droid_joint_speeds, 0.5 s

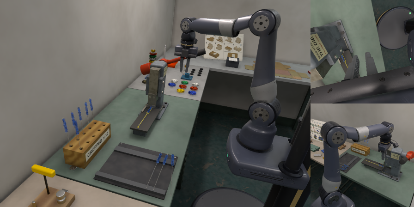R joints 24 20 74 0 85 68, 452 -177 285, 0 -1 -100, -100 3 0, 18. Torso joints 462. Base. Camera 330 963 660, 20 -87 -46, -96 -26 6

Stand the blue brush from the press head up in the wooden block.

[-0.41, 0.14, 0.30, 0.00, -0.43, 0.41, 0.84, 0.000, 0.000, 0.000, 0.000]
